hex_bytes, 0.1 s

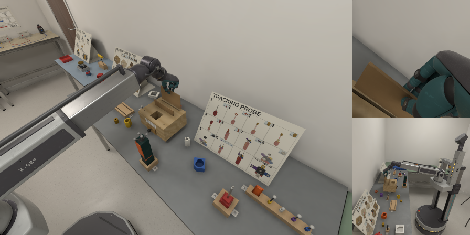R -65 512 733, -1 100 0, 69 1 72, 1, tips 15 39 122, 23 56 121, 6 55 123, -8 29 66, -17 31 58. Base. Camera 756, -4 70 71, 100 6 0

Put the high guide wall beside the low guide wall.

8097F58157E47FA7E3FFF800800800800800800800800800800800800800800800800800800
